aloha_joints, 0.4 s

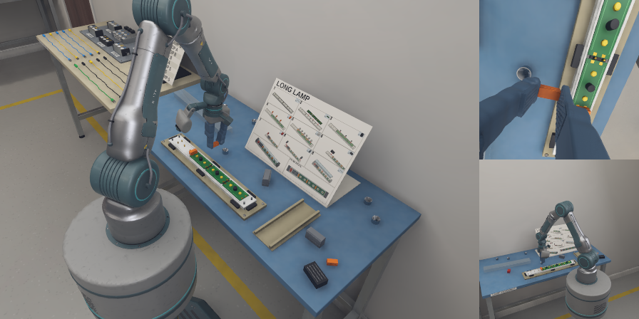R joints -22 29 118 5 38 -65, 442 183 69, -11 1 -99, -99 12 11, 29. Torso joints 200. Base. Camera -191 -643 853, 53 56 -64, 73 -68 1
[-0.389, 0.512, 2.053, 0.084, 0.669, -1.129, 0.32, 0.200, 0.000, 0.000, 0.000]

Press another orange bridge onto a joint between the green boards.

[-0.338, 0.412, 2.303, 0.073, 0.536, -1.237, 0.00, 0.200, 0.000, 0.000, 0.000]
